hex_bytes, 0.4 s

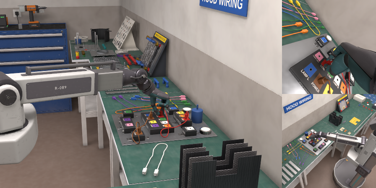R 92 629 1558, 8 100 -5, 88 -5 48, 0, tips 16 36 122, 17 60 122, 7 34 77, -8 29 70, -17 31 62. Base. Camera 678, 0 33 95, 100 0 0

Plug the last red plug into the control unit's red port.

8077FB7BD800800800D3D7FF7928017EE86A8027FB83887D80280C8267F980880D800800800
